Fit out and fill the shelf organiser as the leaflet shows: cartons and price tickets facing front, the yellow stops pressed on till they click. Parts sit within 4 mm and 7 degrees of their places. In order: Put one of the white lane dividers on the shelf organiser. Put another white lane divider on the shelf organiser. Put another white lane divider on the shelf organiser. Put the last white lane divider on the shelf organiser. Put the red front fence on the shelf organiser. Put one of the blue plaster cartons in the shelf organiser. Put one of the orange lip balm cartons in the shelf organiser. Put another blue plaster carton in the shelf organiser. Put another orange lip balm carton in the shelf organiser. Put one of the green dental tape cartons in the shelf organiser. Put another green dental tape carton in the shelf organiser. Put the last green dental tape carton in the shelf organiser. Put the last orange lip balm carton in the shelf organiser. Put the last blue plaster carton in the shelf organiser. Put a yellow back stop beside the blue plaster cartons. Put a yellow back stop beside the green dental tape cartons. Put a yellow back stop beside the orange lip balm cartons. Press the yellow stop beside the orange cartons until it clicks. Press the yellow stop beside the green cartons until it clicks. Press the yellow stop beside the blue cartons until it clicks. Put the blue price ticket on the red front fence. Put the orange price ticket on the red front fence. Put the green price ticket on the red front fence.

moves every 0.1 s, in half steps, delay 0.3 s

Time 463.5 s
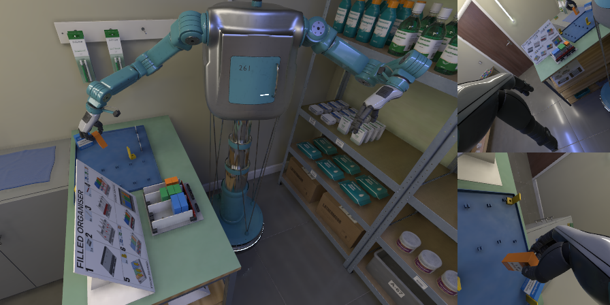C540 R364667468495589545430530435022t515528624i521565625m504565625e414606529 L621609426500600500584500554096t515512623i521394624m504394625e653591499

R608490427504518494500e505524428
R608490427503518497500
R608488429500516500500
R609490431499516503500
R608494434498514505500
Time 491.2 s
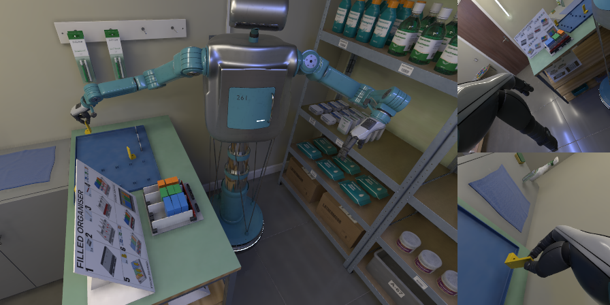C540 R329680515497594534400499494000t515539624i518553625m506544567e417629538 L621639426500600500584500554096t515512623i521394624m504394625e655618500

R601500417m500501498
R601510417
R598524421e510530474
R587546430
R569564443t503513495
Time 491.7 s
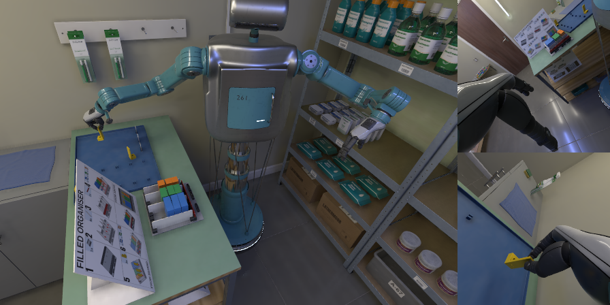C540 R355676494497594534400499492000t515539624i518553625m506544563e425637538 L621639426500600500584500554096t515512623i521394624m504394625e655618500

R543566465
R521554484500498500500
R506532495
hold
hold
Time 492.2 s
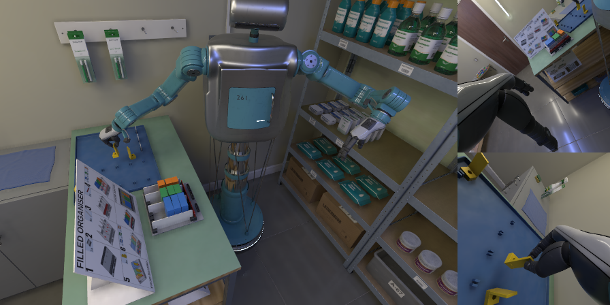C540 R375688477497594534400500493000t516539624i518553625m506545562e429645531 L621639426500600500584500554096t515512623i521394624m504394625e655618500

hold
R500500500
R498502501497502497500
R488510512483508488500
R477518521470512478500
R481520517475510483500
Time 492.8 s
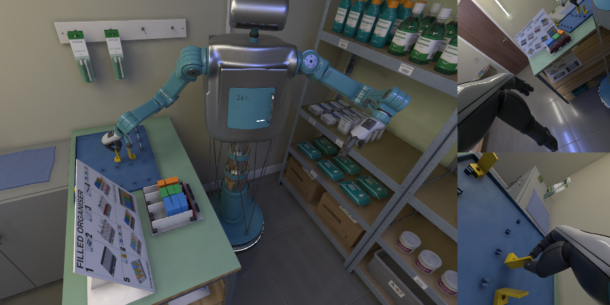C540 R376692477497594534400500492000t516539624i518553625m506545562e430646530 L621639426500600500584500554096t515512623i521394624m504394625e655618500

R491518509488504492500
R498512501497502497500
hold
R501504502
R499504503500500500500
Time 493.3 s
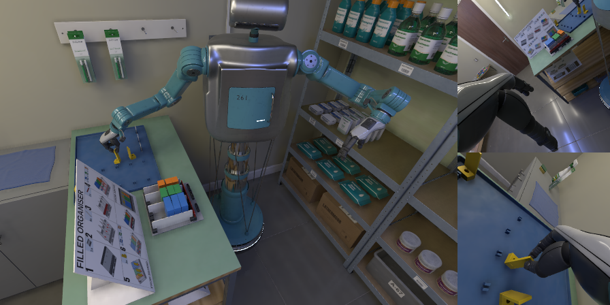C540 R373696479510598517401511498000t516539624i518553625m506545562e433647533 L621639426500600500584500554096t515512623i521394624m504394625e655618500

R499500498
hold
R500502500
hold
R500500500t504513496
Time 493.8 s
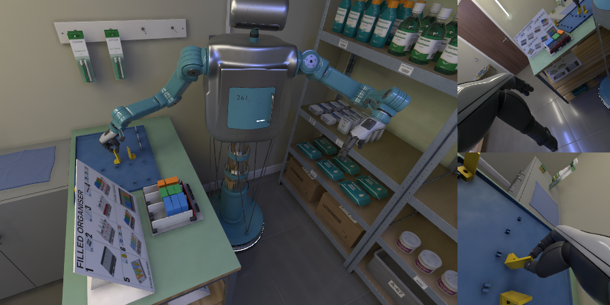C540 R373696479511598517401511498000t516539624i518553625m506545562e433647533 L621639426500600500584500554096t515512623i521394624m504394625e655618500

hold
hold
hold
Rt503512496i501488496
Rt501506498i500494498
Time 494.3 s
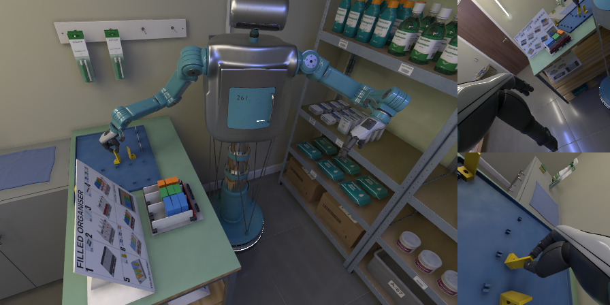C540 R373696479511598517401511498000t516539624i518553625m506545562e433647532 L621639426500600500584500554096t515512623i521394624m504394625e655618500

Rt500499500i500500499
Ri500501500
Rt500498500i500502500
Rt500498500i500502500
Rt500497500i500503500
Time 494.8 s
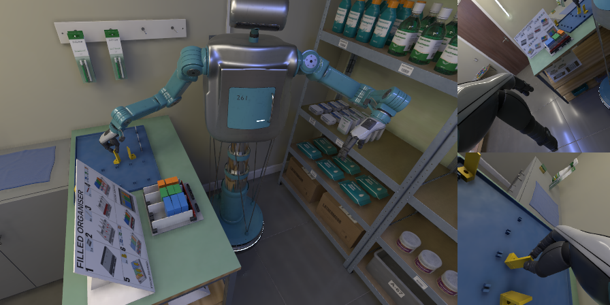C540 R373696479511598517401511498000t516538624i517554626m506545562e433647532 L621639426500600500584500554096t515512623i521394624m504394625e655618500

Rt500495500i499505500m500500502
Rt500497500m500499507
Rt499498500i499503500m500499509
Ri499502500
R500494500i499501500m500501504
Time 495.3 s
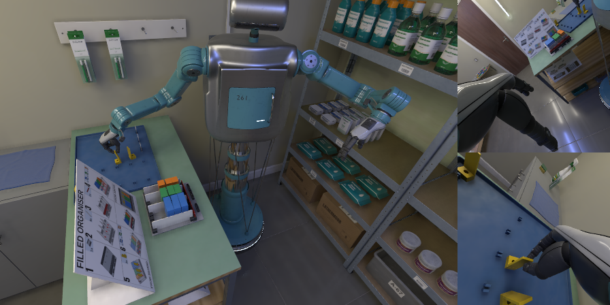C540 R372696479511598517401511498002t516534624i518558626m506545563e433647532 L621639426500600500584500554096t515512623i521394624m504394625e655618500

R501482502m500500502
R501472502m500500502
R501466502
R500472500m500500502
hold
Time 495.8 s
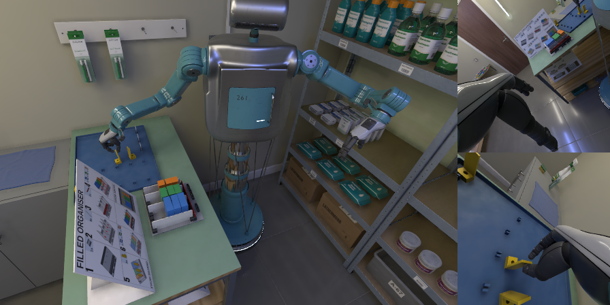C540 R373694479511598517401511498005t515532624i516561626m506544572e433647533 L621639426500600500584500554096t515512623i521394624m504394625e655618500

hold
R500498500500498500500
R500488500498488501500t500494500i499506500
R502480499496476502500t500489500i499511500
R504482498492454501500
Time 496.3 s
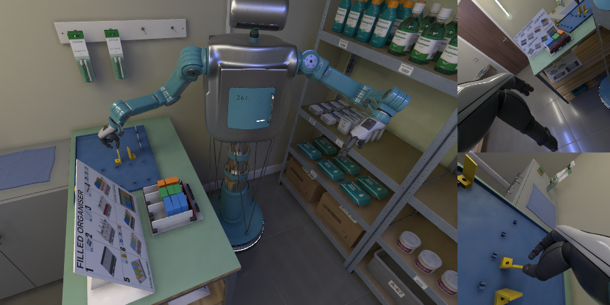C540 R373689479511598517401511498005t515532624i516561626m507544574e432646533 L621639426500600500584500554096t515512623i521394624m504394625e655618500

R505488498487434499500
R506494499484426498500
R504496500483424497500e514464546
R502498499485430496500e513486523
R501500497487436495500e505496506
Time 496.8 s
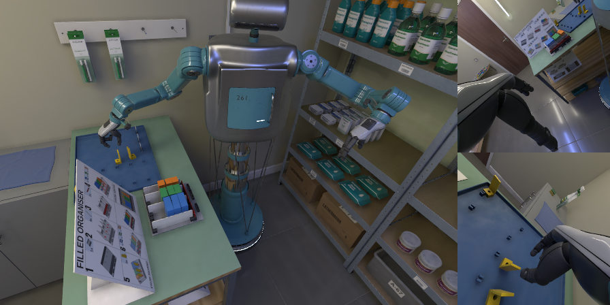C540 R373686479505599514407510466021t515522624i515572626m507544574e434640542 L621639426500600500584500554096t515512623i521394624m504394625e655618500

R502502499489442494500e494496501
R502502499490446493500e483490497
R501502497492444493500e477502484
R500502496492442493500
R502506495493438490500
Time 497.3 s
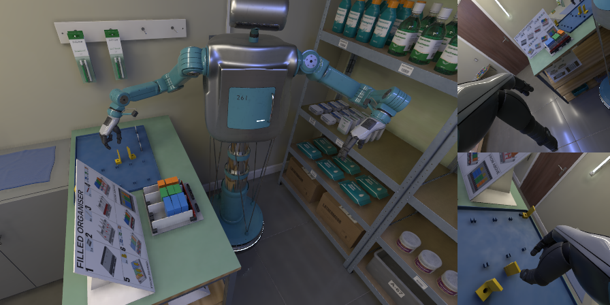C540 R374685478503600504445505417022t515521624i515572626m507544574e435635548 L621639426500600500584500554096t515512623i521394624m504394625e655618500

R503506497495436489500
R501510497496448491500
R500514496497464493500
R501510497498480496500
hold
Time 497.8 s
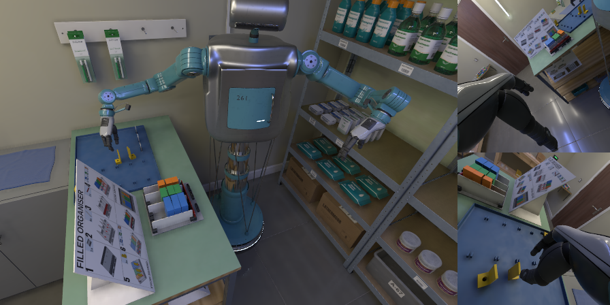C540 R375687477511599501497501400022t515521624i515572626m507544574e425633542 L621639426500600500584500554096t515512623i521394624m504394625e655618500

hold
hold
hold
R501498502500488500500
R502494504500476500500
